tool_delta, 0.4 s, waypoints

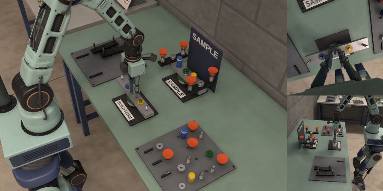R -45 982 985, 0 100 0, 46 0 -89, 23. Base. Camera 1935, 0 72 70, 100 0 0

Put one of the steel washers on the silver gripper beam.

R500500498500500500510 B500500500
